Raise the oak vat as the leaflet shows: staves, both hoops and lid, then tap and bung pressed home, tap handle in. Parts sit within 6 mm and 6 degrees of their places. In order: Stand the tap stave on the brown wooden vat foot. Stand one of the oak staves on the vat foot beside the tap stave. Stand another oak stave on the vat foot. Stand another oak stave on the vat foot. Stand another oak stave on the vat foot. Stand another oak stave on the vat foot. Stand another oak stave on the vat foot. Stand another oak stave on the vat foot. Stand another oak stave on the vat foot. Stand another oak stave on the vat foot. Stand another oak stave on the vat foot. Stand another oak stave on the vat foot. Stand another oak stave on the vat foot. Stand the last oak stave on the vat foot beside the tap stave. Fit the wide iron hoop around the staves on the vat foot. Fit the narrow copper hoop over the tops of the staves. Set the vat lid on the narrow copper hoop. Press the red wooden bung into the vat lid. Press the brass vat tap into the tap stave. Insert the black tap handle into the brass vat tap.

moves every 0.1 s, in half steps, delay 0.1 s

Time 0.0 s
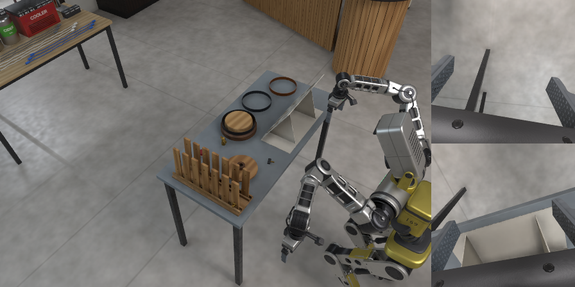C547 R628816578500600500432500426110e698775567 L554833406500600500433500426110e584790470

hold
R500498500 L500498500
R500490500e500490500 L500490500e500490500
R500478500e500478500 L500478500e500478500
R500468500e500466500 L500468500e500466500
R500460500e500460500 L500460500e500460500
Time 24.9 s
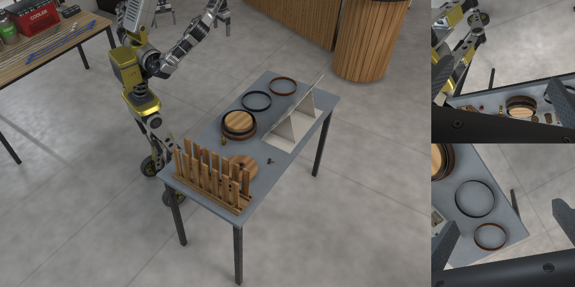C547 R493761696500600500447500585110e464721630 L405786771509594467597500525110e342768801

B532498428
R500502498 B533497425
B534497422
R500500498 B535497419
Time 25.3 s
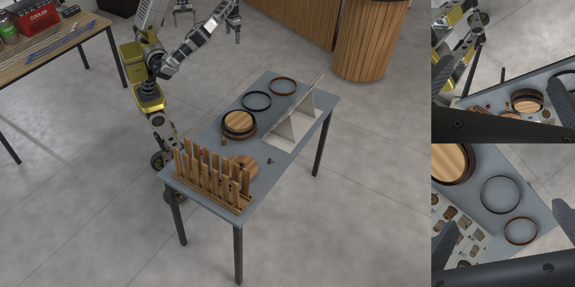C547 R507761675500600500466500594110e465721616 L439786767501594466600500503110e384768809

B536498417
B537497416
B538497415
B537497415
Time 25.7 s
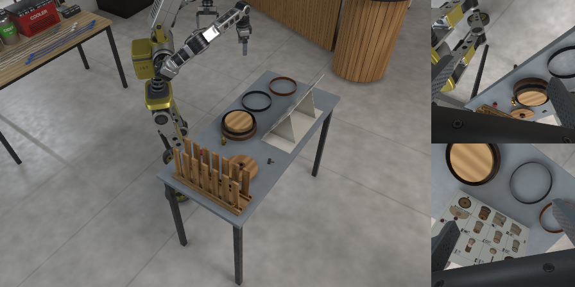C547 R517761650500600500488500599110e463721604 L470786756494594466598500481110e420768810

B537497416
B536497417
B536498419
B535498421
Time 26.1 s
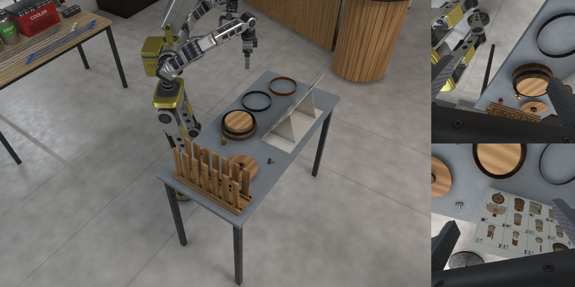C547 R521761620500600500513500599110e458721589 L502786734485594469590500457110e468768799

B533498424
B531497427
B530498432
B528498436
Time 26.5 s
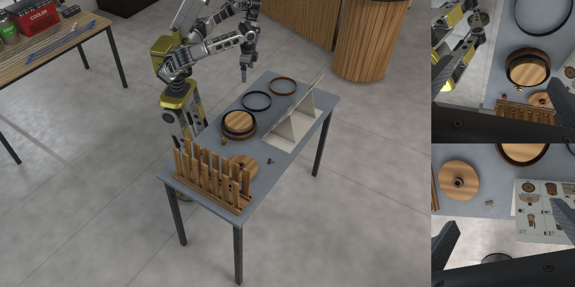C547 R518761590500600500538500593110e447721575 L528786705478594474576500436110e515768774

B526499441
B523499447
B521499453
R500500502 B518499459
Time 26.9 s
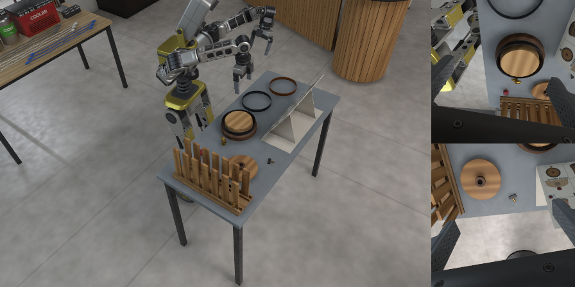C547 R511761571500600500553500585110e440721569 L542786682474594478564500423110e539768753

L500500502 B515500465
B512500472
R500498502 B509500479
B506500486
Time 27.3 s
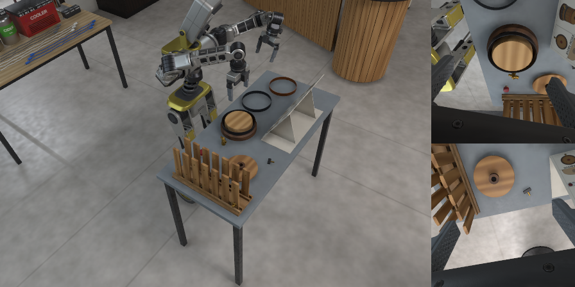C547 R506761561500600500561500579110e435721566 L547786669472594481557500417110e551768741

R502500502 L500500502 B503500493
hold
hold
hold
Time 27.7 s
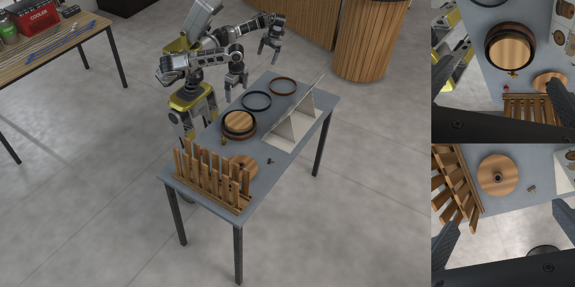C547 R505761559500600500563500578110e435721565 L548786666471594481555500416110e552768739

hold
R496496491492506498500
R490492480482516498500
R480490457466532495500
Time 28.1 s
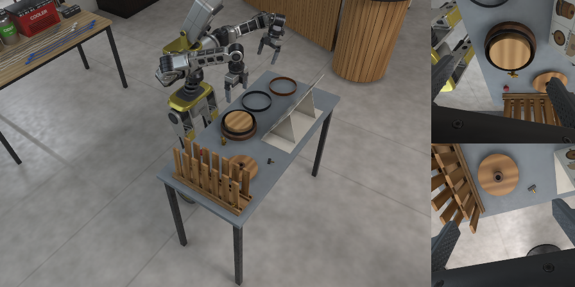C547 R505760558501600496565503576110e433720566 L548786666471594481555500416110e552768739

R472494435451546488489e460482508
R472510417439558478500e453506482
R480528406435564467488e462524468
R503544407438564455500e481536463
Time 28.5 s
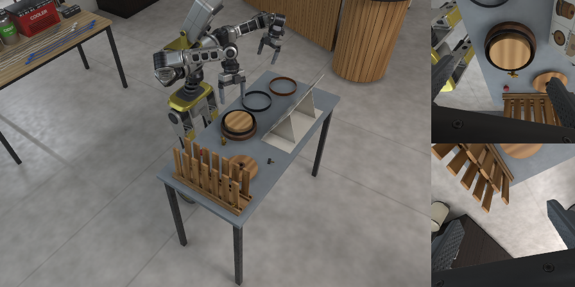C547 R499761543503591458589516543087e425720564 L548786666471594481555500417110e552768739

R521550415442560445486e504538468
R535552419452556435500e520546463
R537556418466554428488e524554462
R523562415481550421500e509572455
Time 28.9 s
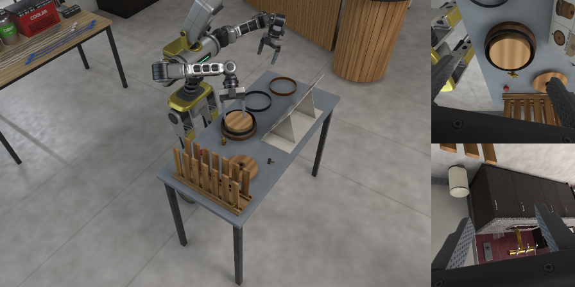C547 R504772525510565424599484499061e428730556 L548786666471594481555500417110e552768740

R509568414494548417485e493576456
R499570416511550416500
R493570421526550420495
R490572427540552424500
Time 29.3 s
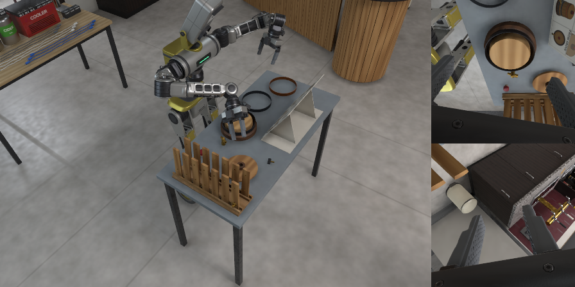C547 R506784509515556419572437470046e426742549 L548786666471594481555500417110e552768739

R490574431549554428500
R490572437556558434500
R489570445561560441500
R489568451566562448500
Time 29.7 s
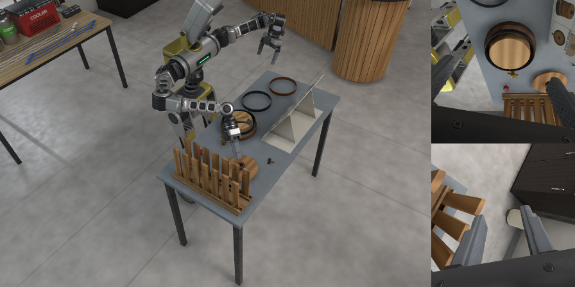C547 R503800494519572434513431429041e423754545 L548786666471594481555500417110e552768739

R490568457568564455500
R492562468565560462500
R495556476555552472500
R498540487536536485500
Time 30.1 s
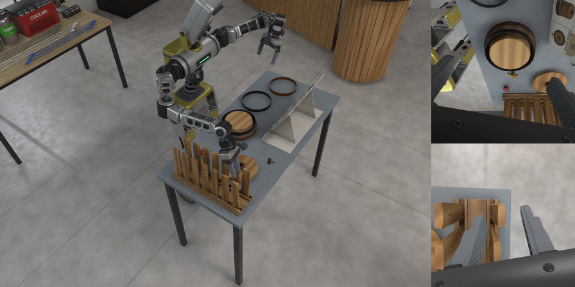C547 R501814485523591465457477413041e428763543 L548786666471594481555500417110e552768739

R501526496518518493500
R500512500507506497500
hold
hold
